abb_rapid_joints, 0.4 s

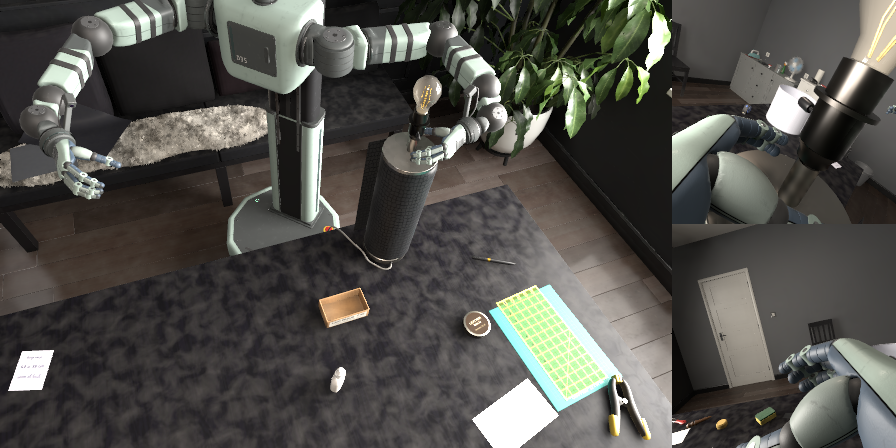R joints 97 25 73 52 -10 -44 -13, 664 -14 481, -26 90 -35, 90 36 26, 70, tips 13 -2 105, 18 80 106, 3 80 105, -11 81 102. L joints 87 134 94 95 33 -72 -40, 231 508 444, 27 -93 -26, -96 -28 -1, 77, tips 12 5 104, 20 -84 105, 5 -84 106, -8 -34 55. Torso joints 826. Camera 1054 625 1200, -56 -20 -81, -42 90 7
T_ROB_R: MoveAbsJ [96.8,25.0,73.4,51.8,-10.4,-44.0,-13.2], vmax, fine, tool0;
T_ROB_R: g_MoveTo 69.7;
T_ROB_R: Set_thumb [12.5,-2.1,104.7];
T_ROB_R: Set_index [17.9,80.1,105.6];
T_ROB_R: Set_middle [3.4,80.3,105.2];
T_ROB_R: Set_ring [-10.8,80.8,102.0];
T_ROB_L: MoveAbsJ [86.6,134.2,93.7,95.4,32.7,-72.2,-39.6], vmax, fine, tool0;
T_ROB_L: g_MoveTo 76.6;
T_ROB_L: Set_thumb [12.3,5.4,104.2];
T_ROB_L: Set_index [19.8,-84.0,105.1];
T_ROB_L: Set_middle [4.9,-83.6,105.7];
T_ROB_L: Set_ring [-8.1,-34.0,55.5];
Set_torso [825.6];

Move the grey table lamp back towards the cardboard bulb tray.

T_ROB_R: g_MoveTo 70.4;
T_ROB_R: Set_thumb [13.0,-2.6,104.9];
T_ROB_R: Set_index [17.8,80.0,105.5];
T_ROB_R: Set_middle [3.5,80.5,105.2];
T_ROB_R: Set_ring [-10.8,80.6,102.0];
T_ROB_L: MoveAbsJ [85.8,133.5,93.7,93.7,32.5,-73.3,-40.0], vmax, fine, tool0;
T_ROB_L: Set_thumb [12.1,5.2,104.2];
T_ROB_L: Set_index [19.7,-84.1,105.1];
T_ROB_L: Set_middle [5.0,-83.4,106.2];
T_ROB_L: Set_ring [-8.1,-33.7,54.8];
